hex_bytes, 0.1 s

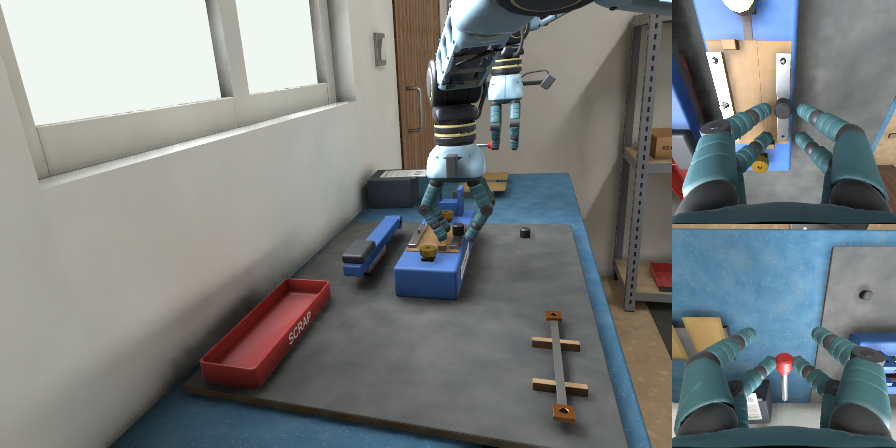R 339 172 1012, 0 100 0, -35 0 -94, 57, tips 19 -37 131, 19 37 131, -19 16 131, -19 -16 131. L 164 250 711, 0 100 0, 94 0 -35, 26, tips 19 21 131, 19 -21 131, -19 -21 131, -19 21 131. Base. Camera 336, -3 30 95, 99 10 0

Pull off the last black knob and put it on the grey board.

8008008008008008007BA800800800800800800800800800800800800800800800800800800C8F8007E58008008207FF8008227FF8007E57FF800800800
